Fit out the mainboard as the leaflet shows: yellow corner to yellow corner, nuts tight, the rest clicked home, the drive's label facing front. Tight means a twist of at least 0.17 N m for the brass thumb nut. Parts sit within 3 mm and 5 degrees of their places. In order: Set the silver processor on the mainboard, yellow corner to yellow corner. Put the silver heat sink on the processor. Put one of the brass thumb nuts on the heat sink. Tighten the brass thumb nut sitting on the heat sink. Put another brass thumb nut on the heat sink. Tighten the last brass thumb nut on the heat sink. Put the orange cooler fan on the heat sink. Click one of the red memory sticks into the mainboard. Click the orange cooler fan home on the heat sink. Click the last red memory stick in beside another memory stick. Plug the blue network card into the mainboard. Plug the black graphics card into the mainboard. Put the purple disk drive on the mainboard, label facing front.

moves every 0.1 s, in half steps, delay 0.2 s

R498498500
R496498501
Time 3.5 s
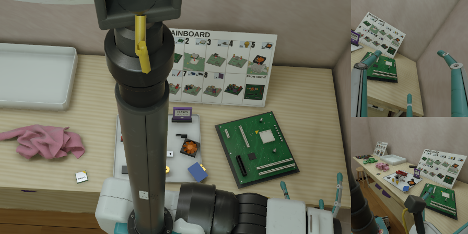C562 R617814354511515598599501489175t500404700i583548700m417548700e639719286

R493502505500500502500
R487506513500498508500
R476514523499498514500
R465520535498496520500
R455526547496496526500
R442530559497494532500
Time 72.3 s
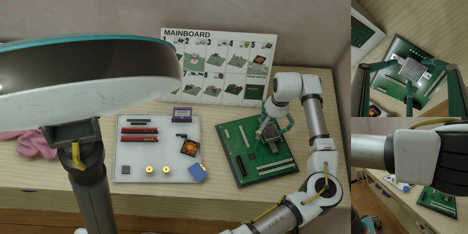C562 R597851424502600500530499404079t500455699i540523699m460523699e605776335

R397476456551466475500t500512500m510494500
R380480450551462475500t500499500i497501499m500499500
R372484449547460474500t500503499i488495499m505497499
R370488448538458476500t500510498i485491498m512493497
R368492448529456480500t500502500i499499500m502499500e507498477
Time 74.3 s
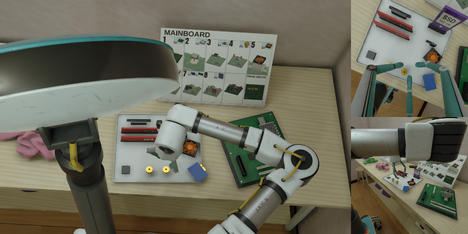C562 R503848393499598519600503491040t500473699i523513700m477513699e588772357

R456524486484484500500
R477516491492492500500
R489508493
hold
R496500499
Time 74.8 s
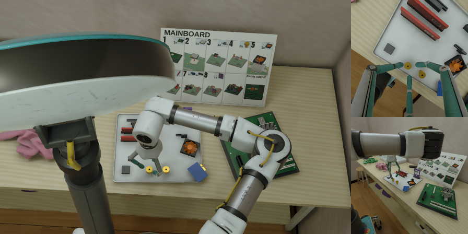C562 R489853388500600501600500508040t500473699i523513700m477513699e575776368

hold
hold
R496504499
R496512499
R494522499e502508500
R494526499e498510502
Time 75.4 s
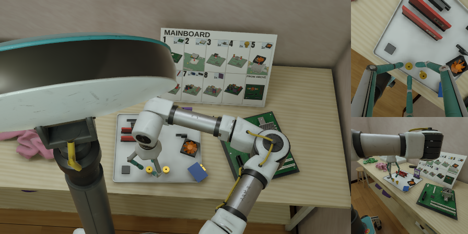C562 R489854388500600500600500509040t500473699i523513700m477513699e575777368

R494526499e498510502
R496520499
R498512500
R498504500500500500500
hold
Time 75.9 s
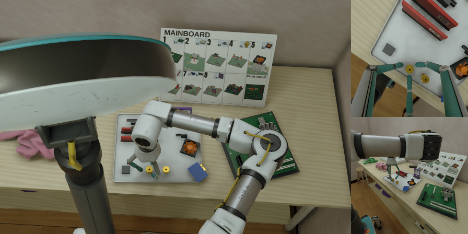C562 R488859388500600500600500509040t500473699i523513700m477513699e574778369

Rt500502500i497498500m502499500
Rt500504500i495497500m504498500
hold
Rt500504500i495497500m504498500
Rt500504500i495497500m503498500
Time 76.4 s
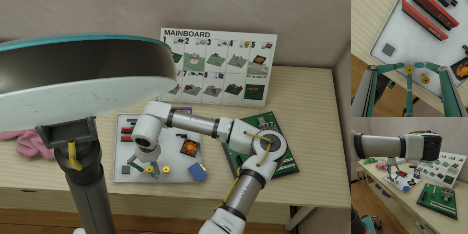C562 R488860388500600500600500509034t500476699i519511700m480512699e574779369

Rt500504500m503498500
Rt500504500i495497500m503498500
Rt500504501i495497500m504498501
Rt500504500i500500499m499500500
Rt500502499i496498498m503498499
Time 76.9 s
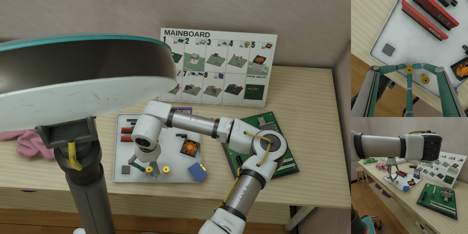C562 R488860388500600500600500509022t500482699i514508700m484509699e574779369

R498500498t500506497i489494495m510494496
Rt500511495i482490493m517490493
Rt500512496i481489493m518490493
Ri482491493
Rm518490493
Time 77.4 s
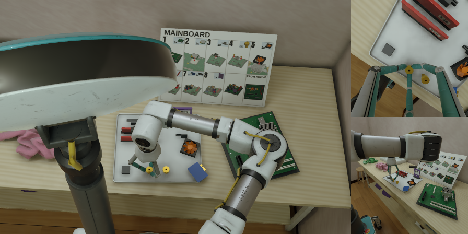C562 R488860388500600500600500509019t500485698i512506699m485509699e574779369

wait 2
R500490500
R502482500
R511470505506496501500
R523462507512492501500
R547456517522486501500i482493494
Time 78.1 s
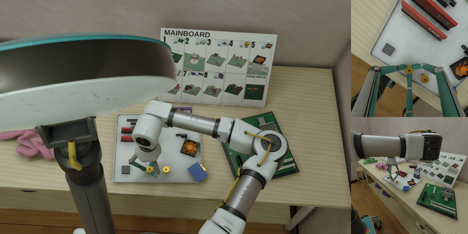C562 R489858388500600500600500509018t500485698i512506699m485509699e574778368

R570454524533482499500
R593456533542476497500
R610458541548472494500
R619464545548470488500
R624468549547470484500e592482383
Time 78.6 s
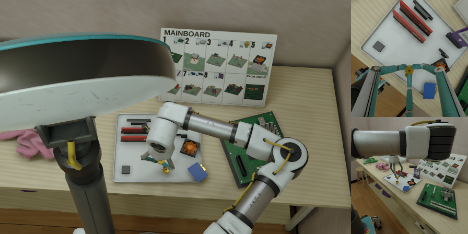C562 R501850394499598519598497520018t500485698i512507699m485509699e585773360

R626474551540470476500
R627478553535472471500
R627482555530472468500
R627482557524474466500
R630482558514474466500
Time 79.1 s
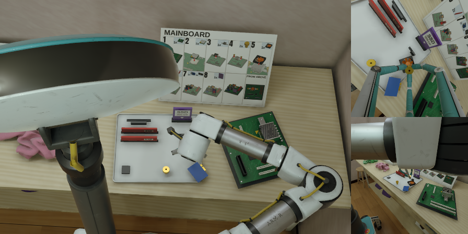C562 R527845406504588547590477536018t500485698i512507699m485509699e603770339

R630482560503474468500i481493493m519490493
R630482562493474470500e522492448
R629482564486474472500e511492468
R627484564477474476500e505490485
R625486565467474482500e496492509
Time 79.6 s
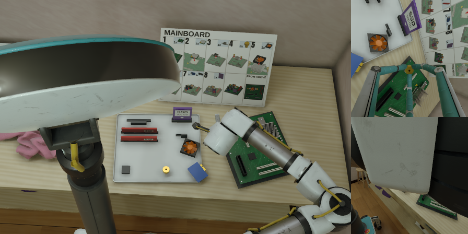C562 R553841419513584553575457550018t500485698i512507699m485509699e610770324

R625490565455472492500e483490537
R620494566447472500500
R613500564442472510500
R601506560442474513500
R582512547451478516500
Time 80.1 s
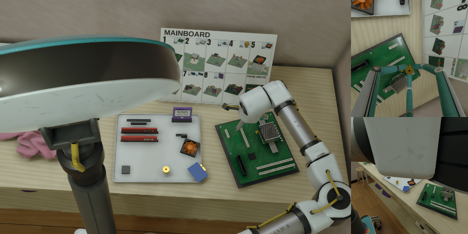C562 R579841431512595530560469573018t500485698i512507699m485509699e609767327

R560516536462482512500
R538518521476488507500
R520516511487494503500
hold
R502504498
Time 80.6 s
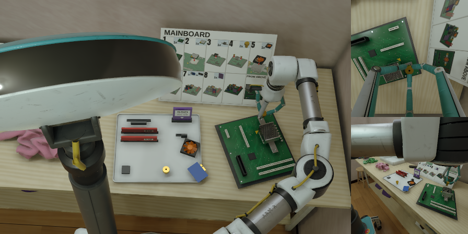C562 R593845438500600501551499586018t500485698i512507699m485509699e598769346

R500498498
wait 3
R498498498
R498502500
R498504500
R496506501t500510497i481494493m519491492
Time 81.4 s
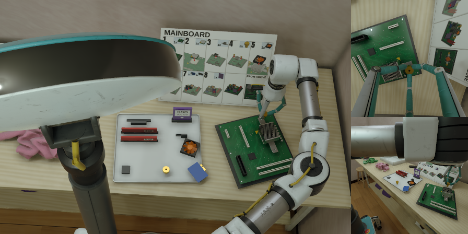C562 R594846438500600500551500586018t500485698i512507699m485509699e596770348

R496506499
R496506499
R498504498
R498504498
R498504498
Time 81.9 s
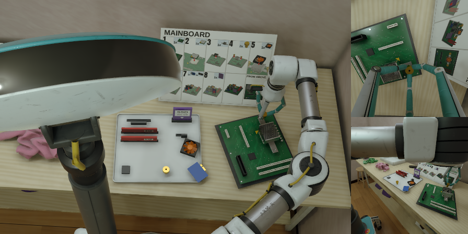C562 R593848438500600500551500586018t500485698i512507699m485509699e596771348

R498504498
R498504500
R498504498
R497502497
R497502497
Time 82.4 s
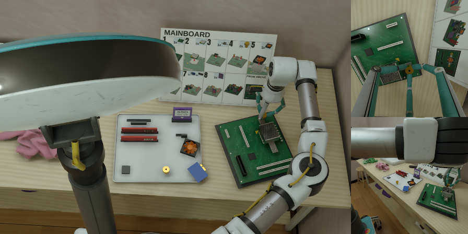C562 R594849438500600500551500586018t500485698i512507699m485509699e596771348

R497502497
R498504498
hold
R498502498
hold
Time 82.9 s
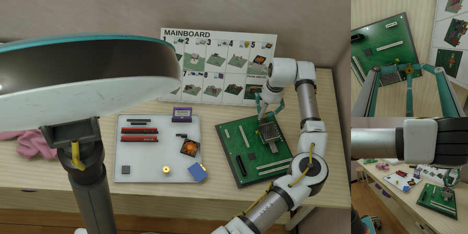C562 R593850438500600500551500586018t500485698i512507699m485509699e596772348

hold
R500502498t500509498m520491493
R502502498498506502500
R502500498498546502500
R502502498498592500500
R500502498498628500500
R500502498500646498500
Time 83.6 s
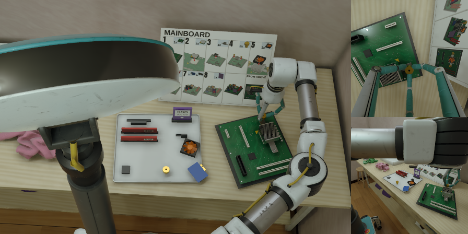C562 R594850438500600500556501583018t500484699i512506699m486509699e596772349

R501502496500652498500e499500504
R499500496500654498500i480497493m518489493
R499500496498656500500
R499500496498656500500
R499500496498656500500
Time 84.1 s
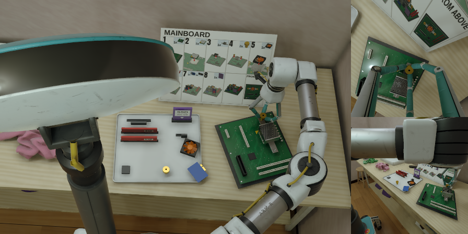C562 R594851439500600500600500504018t500484699i513505699m486510699e596772349

R497500495498656500500e495496503
R497500495500656498500
R497500497500656498500i479498493m517489493
R497500497500654498500
R497500497500654500500
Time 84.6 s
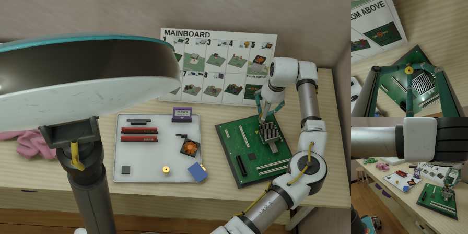C562 R594851438499600499561500420018t500484699i513506699m486509699e596771349

R495500497500654500500
R494500499500654500500
R494500499500654500500
R494500499500654500500
R496500501500654500500e494498507
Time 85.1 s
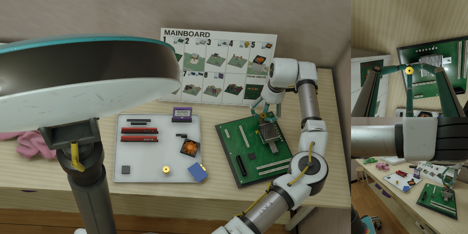C562 R594851438500600500450500413018t500485699i512507699m485509699e596770349

R496500501500656500500
R496500501500656500500
R496500501500654500500
R496500501500654500500t500509497m517487493
R498500502500654500500
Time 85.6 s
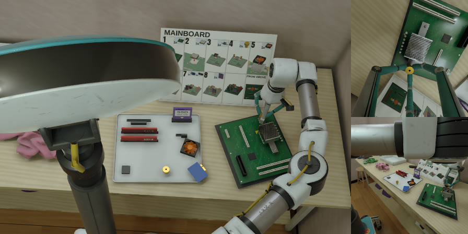C562 R594851438500600500400500501018t500485699i513507699m486510699e596769349

R498500502500654500500
R500500502500640500500t500507498i484497496m513490495e494494507
R500500502500560500500t500502500i494499499m505497499
R500500502500468500500t500499500i501500500m500501500
R500500500500394500500i501501500m499501500
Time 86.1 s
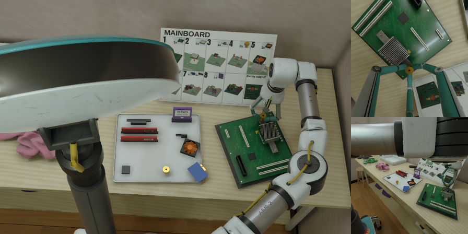C562 R594851438499600499450500587018t500485699i512507699m485509699e596769349

R500500500502358500500t500499500i501501500m498501500
R498498500502346500500t500498500i501501500m498502500
R497496497502342500500t500497500i502500499m498501500
R497496497500342500500m500501500
R497498497500342500500m501500500
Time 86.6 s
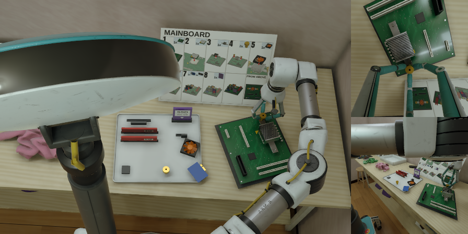C562 R594851438499600499413500549025t500482699i516510700m484511699e595769349

R497498497500342500500t500499500i502502500m500499500
R497496497502342500500m499499500
R498496498502342500500t500499500
R498496498502342500500m498500500e499506504
R496498499500342500500
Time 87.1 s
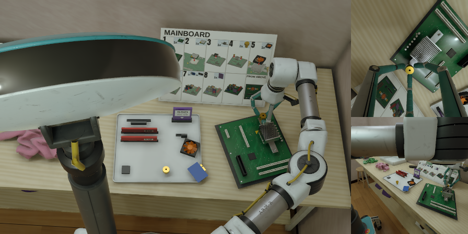C562 R594851438500600499416499445028t500479699i518511699m483510699e596770349

R496498499500340500500
R496496499500340500500
R498496498502340500500
R498496498502342500500
R498498498500342500500e497506503
